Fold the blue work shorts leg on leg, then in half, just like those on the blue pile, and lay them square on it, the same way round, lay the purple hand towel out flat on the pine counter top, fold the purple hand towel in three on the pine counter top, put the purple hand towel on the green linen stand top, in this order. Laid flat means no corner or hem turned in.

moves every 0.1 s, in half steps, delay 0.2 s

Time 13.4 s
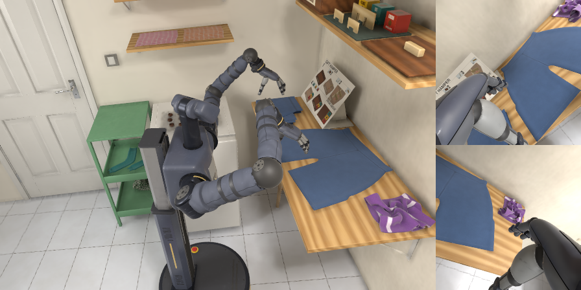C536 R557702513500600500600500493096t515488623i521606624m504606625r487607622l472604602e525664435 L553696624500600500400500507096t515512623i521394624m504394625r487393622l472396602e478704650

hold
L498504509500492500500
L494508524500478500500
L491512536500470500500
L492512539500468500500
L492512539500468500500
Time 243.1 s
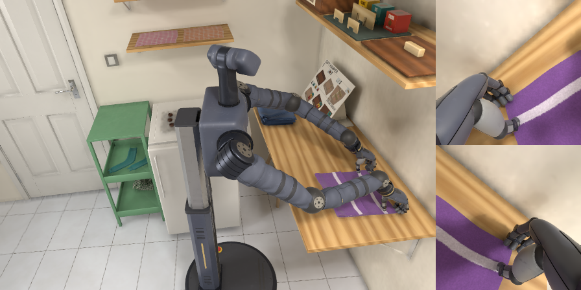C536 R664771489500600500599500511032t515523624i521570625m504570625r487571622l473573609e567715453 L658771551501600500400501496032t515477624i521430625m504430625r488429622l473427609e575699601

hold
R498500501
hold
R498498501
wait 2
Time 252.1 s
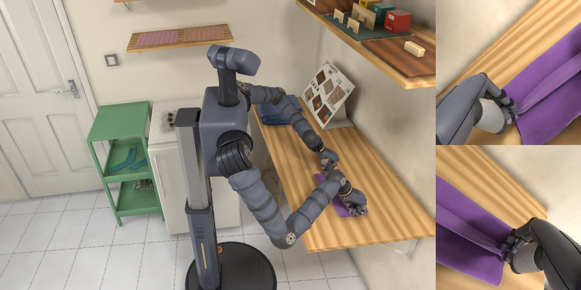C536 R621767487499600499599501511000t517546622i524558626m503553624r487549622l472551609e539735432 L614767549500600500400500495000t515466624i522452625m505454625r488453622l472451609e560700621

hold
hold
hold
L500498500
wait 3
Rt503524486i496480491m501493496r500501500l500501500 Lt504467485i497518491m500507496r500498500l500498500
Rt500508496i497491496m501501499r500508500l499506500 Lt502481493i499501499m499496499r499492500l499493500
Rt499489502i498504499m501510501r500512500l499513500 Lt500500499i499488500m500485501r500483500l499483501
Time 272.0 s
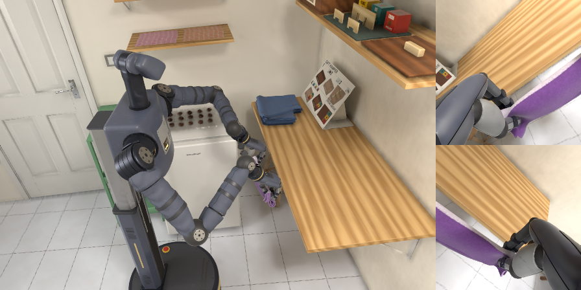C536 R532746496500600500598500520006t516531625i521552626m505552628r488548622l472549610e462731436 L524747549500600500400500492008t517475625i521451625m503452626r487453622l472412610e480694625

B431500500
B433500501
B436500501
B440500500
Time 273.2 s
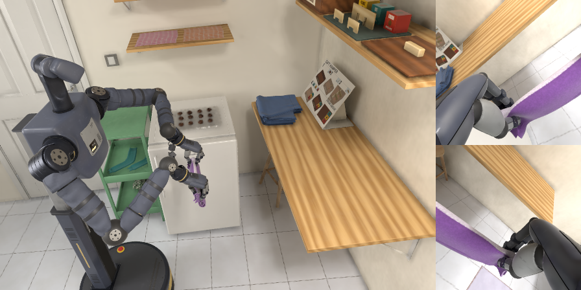C536 R460746499500600500598500520006t516531625i521552626m505552628r488548622l472549610e388731440 L452747553500600500400500492008t517475625i521451625m503452626r487453622l472412610e406694629

B494500501
B498500504
B497500512
B493500523
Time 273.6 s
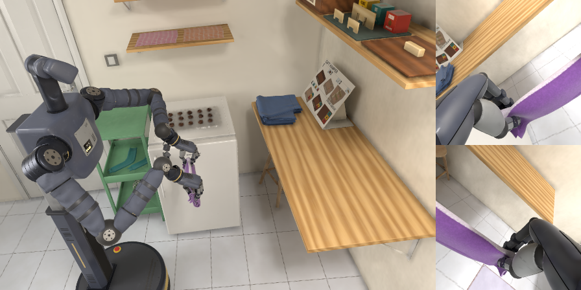C536 R456746500500600500598500521006t516531625i521552626m505552628r488548622l472549610e383731440 L448747553500600500400500492008t517475625i521451625m503452626r487453622l472412610e400694629

R497498503 B490500533
L493496504 B487499542
L495498505 B485499550
L499500502500498500500 B483499557
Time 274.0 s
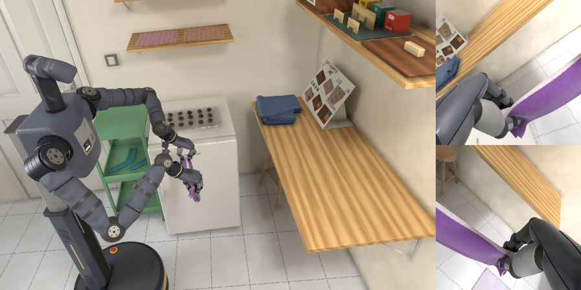C536 R455747508500600500596500526006t517531625i521552626m505552627r488548622l472549610e385731444 L444748560500600500401500486008t517475625i521451625m503452626r487453622l472412610e391694633

R500500500i497475488 B481499563
L498500501 B478499569
R498498501500498500500 B477498574
B476498578
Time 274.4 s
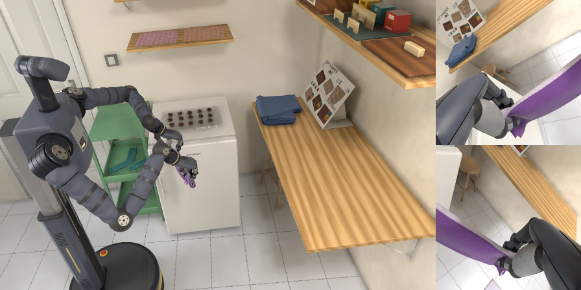C536 R448747530500600500591500542006t518531625i521553626m505551628r488548622l472549610e389731456 L428748580500600500405500469008t516475624i521451625m503452626r487453622l472412610e364694643

B475498580
B474498580
B475498581
Rt501544478 B475498580
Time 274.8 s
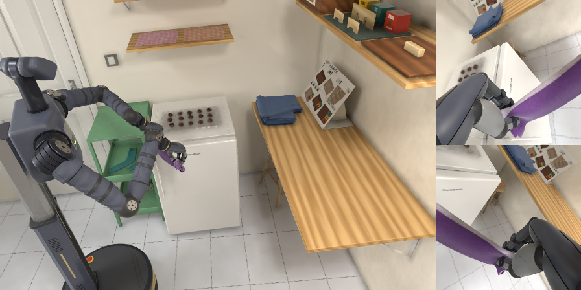C536 R429746562500600500576500565006t519531626i522552626m505551627r488548621l472549610e392731472 L397748605500600500416500445008t515475624i521451625m503452626r487453622l472412610e324694649

L498498501 B476498578
B477498575
B478498570
L502500499 B480498563
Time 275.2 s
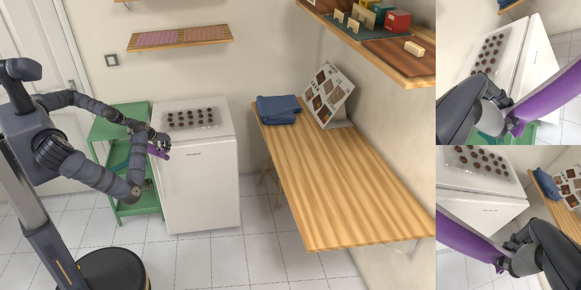C536 R406746585500600500559500581005t520531626i522552626m505550627r488548621l472549610e391731489 L364747619500600500432500427008t514475624i521451625m503451626r487453622l472412610e283694645

B482499556
B485499549
L504500499 B487499542
R504500499 B490499534
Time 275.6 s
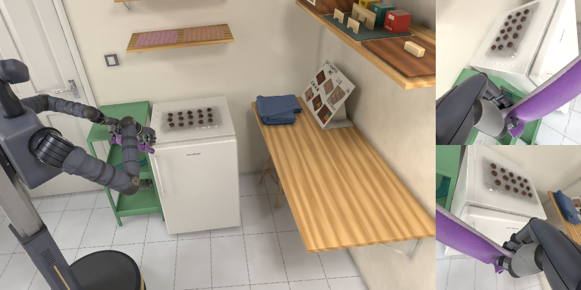C536 R384746598500600500543500590005t521531626i522552626m505550627r488548621l472549610e387731503 L337747625500600500446500416008t514475624i521451625m503451626r487453622l472412610e251694634

B493499524
B496499514
R505502497500502500500 L504500499 B499499507
B507499509
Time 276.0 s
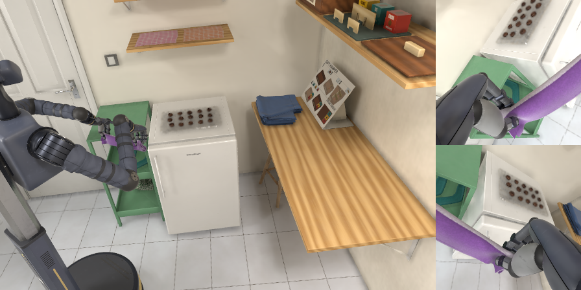C536 R373746604500600500534500594005t522531626i522552626m505550627r488548621l472549610e384731510 L324747626500600500454500411008t514475624i521451625m503451626r487453622l472412610e235694626

L502500501500500500500 B519500518
R502502506 L500502506 B531500532
B541501544
R499504511498498501500 B550502553
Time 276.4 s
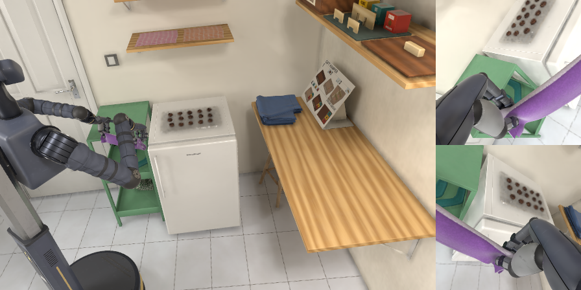C536 R373746609500600501532499595005t522531626i522552626m505549627r488547621l472549610e386732514 L323747630500600501457501410008t513475624i521451625m503451626r487453622l472412610e234694627

B557503560
B562504564
B566504566
L496502501 B567505566
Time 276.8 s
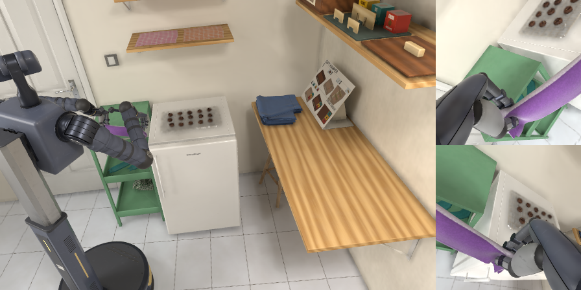C536 R367746641500600500517500599005t523531625i522553626m505549627r488547621l472549610e394731546 L315747654500600500471500404008t513474624i521452625m503451626r487453622l472412610e227694636

B566505566
B562504561
Lt507459483 B557504554
B550503548
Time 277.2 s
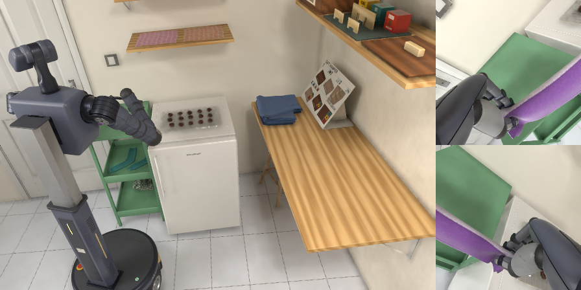C536 R353747680500600500498500600004t523531625i522553626m505548627r488547621l472549610e397731591 L299748682500600500490500401008t513474624i521452625m503451626r487452622l472412610e216694647

R501496496 L501496496 B541503538
Rt497544479 B530502527
R503496495 B518501515
R504496493 L502496493 B507501504
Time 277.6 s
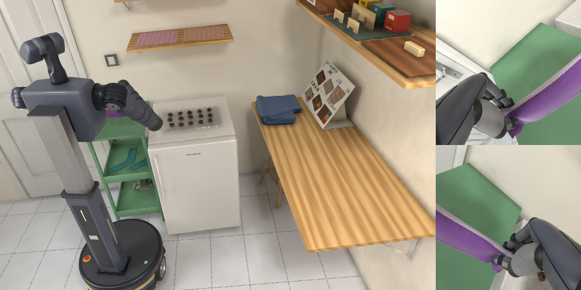C536 R338747705500600499484501599004t524532625i522553626m505548627r488547621l472549610e394731625 L284748700500600500504500400008t512474624i521452625m503451627r487452623l472412610e207694654

hold
hold
hold
hold
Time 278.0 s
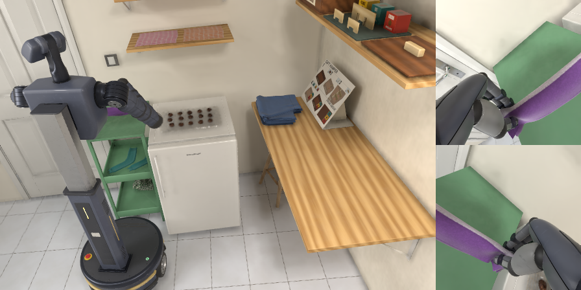C536 R337746707500600500483500598004t525532626i522553627m505548627r488547621l472549610e393731632 L283747702500600500505500400008t512474624i521452625m503451627r487452623l472412610e205694656

hold
hold
hold
R497524513 L497524513 B500500500
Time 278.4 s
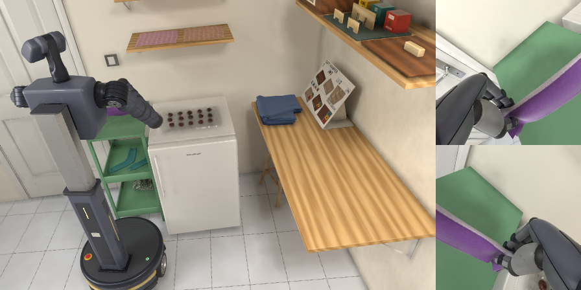C536 R337747708500600500483500598004t525532626i522553627m505548627r488547621l472549610e393731632 L283748702500600500505500400008t512474624i521452625m503451627r487452623l472412610e205694656

R495552528 L493552529
R494564531 L494564531
R494560524 L494558524
R494554518 L494554516
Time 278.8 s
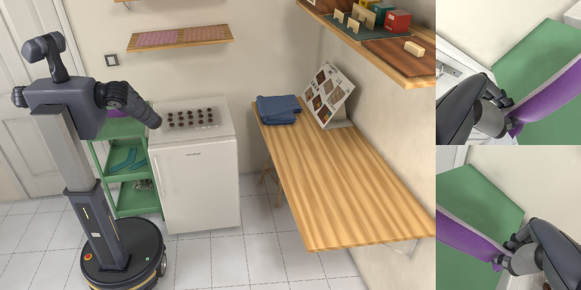C536 R336753711500600500483500598004t525532626i522553627m505548627r488547621l472549610e392732632 L282754705500600500505500400008t512474624i521452625m503451627r487452623l472412610e206696656

R497548513 L497548511
R498544509 L498546509e508512500
R498542507 L498544509
R498540507 L498540507
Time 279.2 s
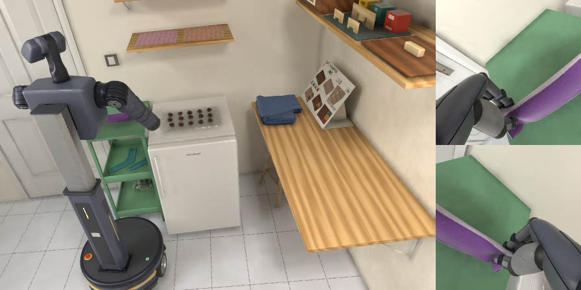C536 R335765715500600499483501598004t525532626i522553627m505548627r488547621l472549610e390734631 L282765709500600500505500400008t512474624i521452625m503451627r487452623l472412610e208701655

R499536504 L499536502
R499530502 L499530502
R500526500 L498526501
R500524500 L500524500
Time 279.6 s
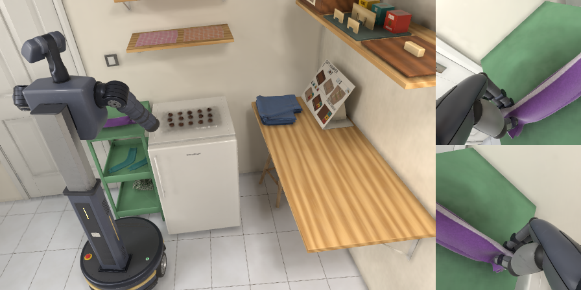C536 R335773716500600500483500598004t525532626i522553627m505548627r488547621l472549610e388735629 L281774710500600500505500400008t512474624i521452625m503451627r487452623l472412610e210704655

R502522499 L500522500
hold
R500506500 L498508501
R501506502
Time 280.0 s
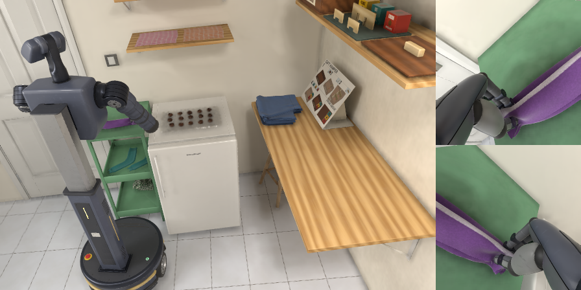C536 R335777716500600500483500598003t525532626i522554627m505548627r488547621l472549610e387736628 L281778710500600500505500400008t512474624i521452625m503451626r487452623l472412610e211706654

hold
Rt496542480m500488493l500501500 Lt507460484i497521489r500500499
Rt494529488i498487494m499499496r499508502l499507501 Lt505471491i499508496m501502497r500497499l501500500
Rt492502497i499509500m499515499r499521502l497521502 Lt503495499i500484503m501487500r499481501
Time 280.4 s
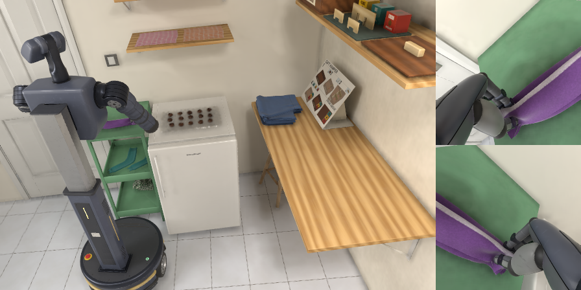C536 R335777716499600500483500598003t525532626i522554627m505548627r488547621l472549610e387736628 L281778710500600500505500400008t512474624i521452625m503451626r487452623l472412610e211706654

Rt491481499i499525499m499529499r499531501l499529501 Lt503513500i500468501m501473500r499466502l501503500
Rt491476500i500525498m500530500r501522499l502526498 Lt502517500i499471499m501472499r500473500l501502500
Rt493476499i500521497m500521498r501509498l503515498 Lt501518499i499479496m501478497r501484498l501501500
Rt496484498i500508499m500507499r500507499l502507498 Lt500509500i500493498m500488498r501494498l500498499
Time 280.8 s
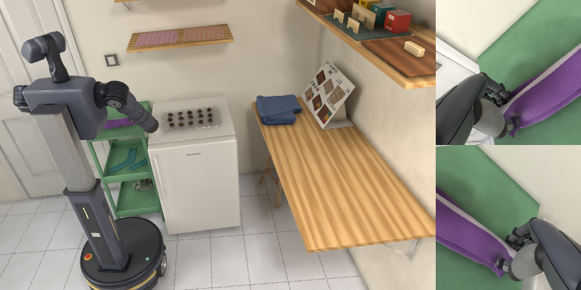C536 R335778716500600500483500598032t518524624i521571627m504571626r487573623l470574611e387736628 L281778710500600500505500400034t515479624i521429627m504431627r486427624l472414610e211706654

Rt499497499i500501500 Lt500502500i500499500m500498500r501498499l500500499
Rt501503501i500498501m500500501r500502500l500499500 Lt500498501
R500502500t502513501i500494500m500499500r500497500l500496500 L500502500t500495500i500503500m500500501r500504500l500506500
R500504500t502520499i500490500m500496500 L500506500t500491500i500505500m500501500r500504500
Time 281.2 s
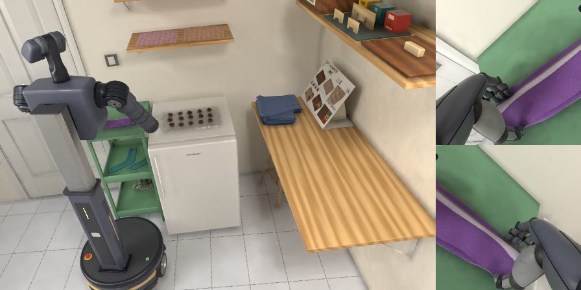C536 R335778716500600500483500598062t513507623i521584625m504583625r487582622l473584609e387736628 L281779710500600500505500400060t515491624i521417625m504416625r487417622l472414609e211706654

R500506500t502522497i500489499m500494499r500496500l500497500 L502506499t500489499i500506500m500502500r500504500
R500506500t501512498i500492499m500493499r500494500l500495500 L502506499t500493500r500503500l500503500
R500506500t500504500i500495500m500493500r500492500l500492500 L500506500i500503500m500503500r500504500l500504500
R500506500t500499501r500492500l500492500 L499508498i500503500m500503500r500505500l500505500
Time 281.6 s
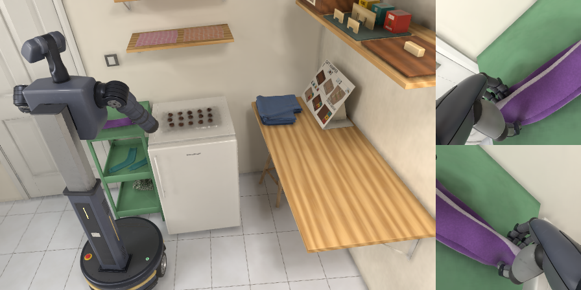C536 R335779717500600500483500598033t516528623i521573625m504579625r487578622l472580609e387736628 L281779711500600500505500400046t515481624i521422625m504417625r487422622l472420609e211707654

R500506500t500498501 L499508498
R499506498i500498500m500497500r500495500l500496500 Lm500502500r500503500l500503500
R499506498t500498501l500497500 Lt500501500m500502500r500502500
R500506500l500497500 L499506498
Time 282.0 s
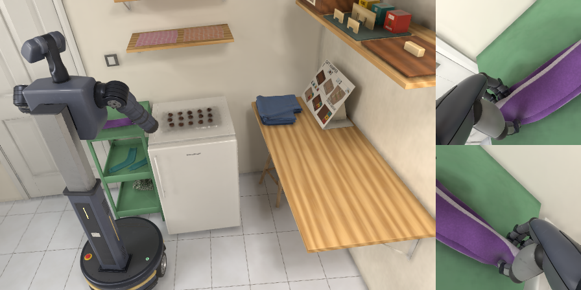C536 R335779717500600500483500598029t516528623i521570625m504573625r487569622l472571609e387736628 L281780711500600500505500400043t515480624i521424625m504420625r487427622l472425609e212707654

Rt500498500m500499500r500498499
Rm500499500r500498499l500498500 Lr500501500
hold
R501506498
Rr500499500
L499506498
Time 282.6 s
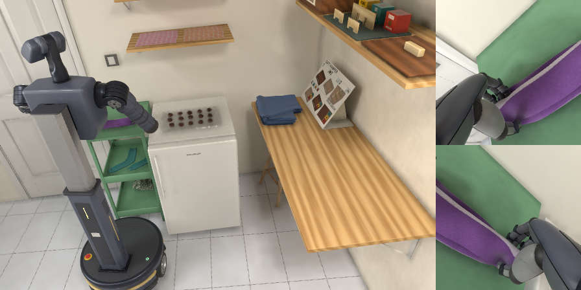C536 R335780717500600500483500598030t516525623i521570625m504571625r487566621l472567609e387736628 L281780711500600501505501400043t516480624i521424625m504421625r487428622l472426609e212707653

R500506500t500499501
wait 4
R500506500496500499500t499496501i500502501m500503501r500503501l500503501 L499504498496500499500t499504501i500498501m500499501r500497501l500498500
R500504500492500500500t499483502i500516502m500516502r500517503l500514500 L500504500489500499500t499515502i500487502m500488502r500485502l500489500
R500502500487500499500t500469500i500531500m500530501r500527502l499528497 L501502502485500500500t500526500i500475500m500477501r500477501l499474496
R501500504485500500500t500469498i500531498r501530500l500531493 L499502504485500500500t500526498i500473498m500476500r500478500l499474493
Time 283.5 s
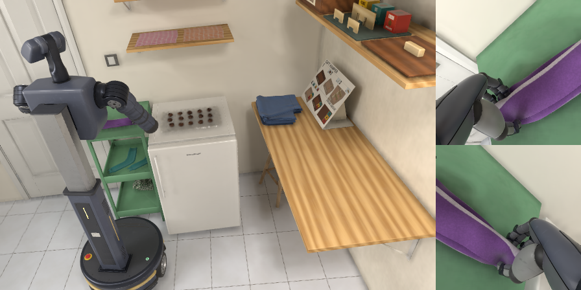C536 R335780717500600499483501598031t515524624i521570625m504571625r487566622l472567610e387736628 L281780711500600500505500400044t515481625i521424625m504420625r487428622l472426609e212707654

R500498506487500499500i500520496m500520498 L497504505487500499500i501478496m500480498r500481498l500484493
R499498504491500498500i500507498m500509499r500514497l501509496 L497504505489500499500i501486495m500486498r500487498
R499498504494500500500l500504498 L499506502491500498500i501491496m499490498l500496498
R500498506 L499506504494500500500t500501500
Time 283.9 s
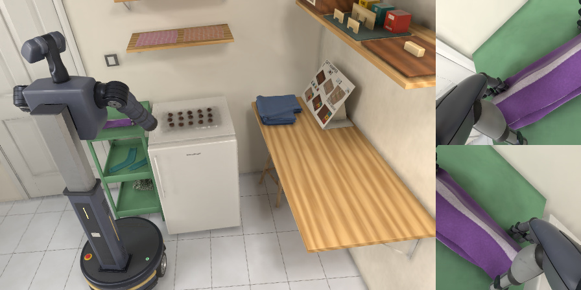C536 R335780717500600490483510598096t515490624i521604625m504602626r488599624l472601604e385734632 L281779711501600492505492400096t515510624i521396625m504397626r487401623l472400604e212706655

R500500508 L498506507
R498502509 L496506509i500496498m499498500
R498502509 L496506509m499499500
R498500507 L498506507i500497499m499500501
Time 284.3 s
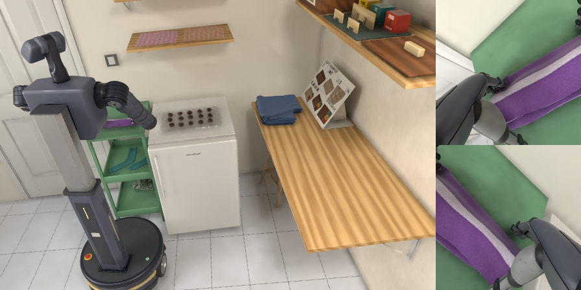C536 R335780717500599488483512598096t515488623i521606624m504606626r488606621l472604602e384733633 L281779711501599489505489401096t515513623i521392623m504389624r487393622l472396602e213705656

R498500507 L498506507i501497499m499500501
R498500509 L498504507i501498499m499500501
R501500510 L498506509i501500500m499500501
R500500508 L496506509i500501500
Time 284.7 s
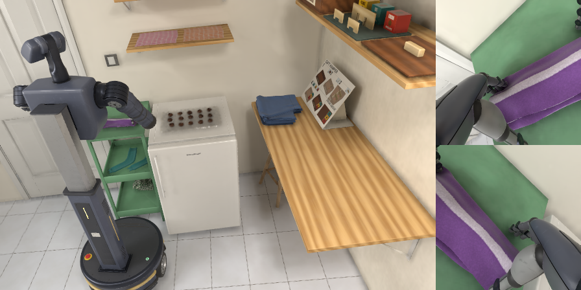C536 R334780719500599488483512598096t515488623i521606624m504606626r488606621l472604602e384733634 L281779713501599489505489401096t515512623i521390623m504391625r487393622l472396602e213705656

R500500508 L496506509i500502501m500499500
R498500509 L496506509
R498500509 L498506509i500502501
R498502509 L498506509i500502501m500496500
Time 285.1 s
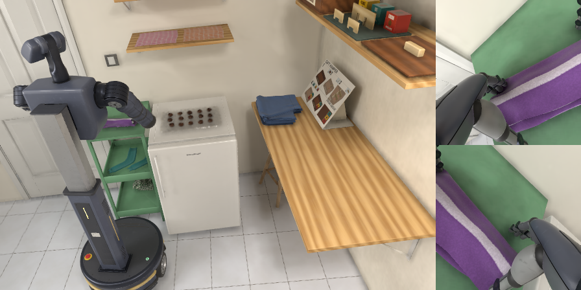C536 R334779720500599488483512598096t515488623i521606624m504606626r488606621l472604602e383732636 L281779714501599489505489401096t515512623i521391623m504394626r487393622l472396602e214705657

R500500508 L498504509
R500500506 L498504507i500501500
R498500507 L498504507i500501500
R498500509 L498504509i500501500m500496499
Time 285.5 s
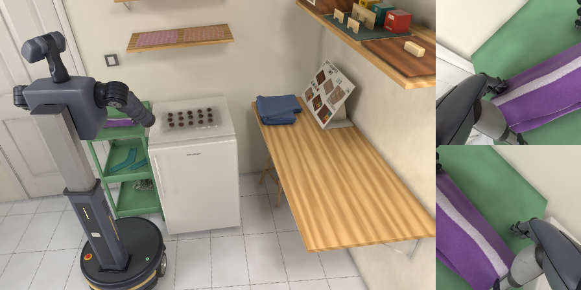C536 R334779722500599488483512598096t515488623i521606624m504606626r488606621l472605602e382731637 L281779716501599489505489401096t515512623i521394624m504395626r487393622l472396602e214705657

R498500509 L498504509
R500500508 L498504509m500495499
R500500506 L498504507
L497504505i500501500
